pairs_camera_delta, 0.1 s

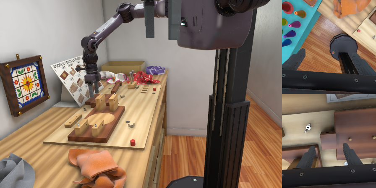R -274 -4 1167, 4 95 32, 18 -32 93, 64. L 44 -137 448, 4 95 32, -35 -29 89, 110. Base. Camera 1279, -4 -95 -32

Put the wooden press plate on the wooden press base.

R: position x=+0 y=+1 z=-2 | L: position x=+0 y=+0 z=+0 | base forward=+0 left=+0 turn_left=+0.0
